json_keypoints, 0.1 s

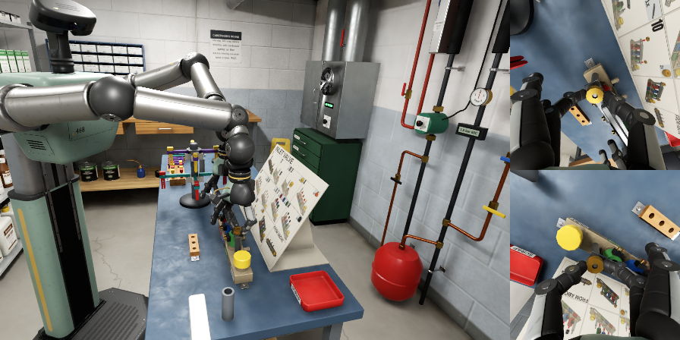R 688 -124 124, 1 0 -100, -89 46 -1, 21, tips 0 -20 144, 23 80 144, 0 19 146, -23 83 143. L 590 57 124, -1 1 -100, 100 -9 -1, 22, tips 0 21 144, 23 -82 144, 0 -19 147, -23 -79 145. Base. Camera 881 -814 564, -20 92 -35, 97 23 5
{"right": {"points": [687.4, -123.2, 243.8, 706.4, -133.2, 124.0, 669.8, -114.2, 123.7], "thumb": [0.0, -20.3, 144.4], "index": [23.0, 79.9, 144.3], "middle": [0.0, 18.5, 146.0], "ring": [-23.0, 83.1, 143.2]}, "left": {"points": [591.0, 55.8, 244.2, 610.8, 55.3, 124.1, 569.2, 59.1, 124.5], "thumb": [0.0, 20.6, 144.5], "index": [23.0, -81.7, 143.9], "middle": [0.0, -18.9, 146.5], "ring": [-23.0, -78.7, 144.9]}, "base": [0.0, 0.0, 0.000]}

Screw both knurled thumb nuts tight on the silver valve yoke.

{"right": {"points": [687.6, -123.2, 244.0, 701.3, -130.2, 124.2, 677.1, -118.0, 123.8], "thumb": [0.0, -17.3, 143.4], "index": [23.0, 80.9, 144.4], "middle": [0.0, 14.5, 145.0], "ring": [-23.0, 82.6, 143.4]}, "left": {"points": [591.4, 55.9, 244.4, 603.9, 56.1, 124.3, 576.5, 58.4, 124.6], "thumb": [0.0, 19.6, 144.5], "index": [23.0, -81.2, 144.2], "middle": [0.0, -15.9, 145.5], "ring": [-23.0, -78.5, 144.4]}}
